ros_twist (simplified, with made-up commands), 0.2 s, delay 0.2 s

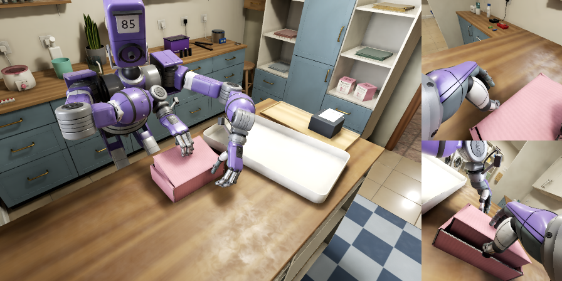R 480 20 102, 28 1 -96, 96 4 28, 49, tips 15 15 125, 21 79 126, 4 79 125, -12 80 121. L 629 58 57, -31 -50 -81, -94 29 17, 37, tips 15 -22 124, 21 -74 125, 4 -75 125, -12 -75 122. Base. Camera 1107 -360 685, -63 50 -60, 61 79 3

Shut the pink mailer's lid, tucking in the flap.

right_twist: {linear: {x: -0.015, y: -0.004, z: -0.015}, angular: {x: -0.02, y: 0.60, z: 0.00}}
right_gripper: {position: 0.033}
right_thumb: {thumb_x: 0.000, thumb_y: 0.000, thumb_z: 0.000}
right_index: {index_x: 0.000, index_y: 0.000, index_z: 0.000}
right_middle: {middle_x: 0.000, middle_y: 0.000, middle_z: 0.000}
right_ring: {ring_x: 0.000, ring_y: 0.000, ring_z: 0.000}
left_twist: {linear: {x: 0.000, y: 0.000, z: 0.000}, angular: {x: 0.00, y: 0.00, z: 0.00}}
left_gripper: {position: 0.049}
left_thumb: {thumb_x: 0.000, thumb_y: 0.006, thumb_z: -0.003}
left_index: {index_x: 0.000, index_y: 0.000, index_z: 0.000}
left_middle: {middle_x: 0.000, middle_y: 0.000, middle_z: 0.000}
left_ring: {ring_x: 0.000, ring_y: 0.000, ring_z: 0.000}
cmd_vel: {linear: {x: 0.000, y: 0.000}, angular: {z: 0.00}}
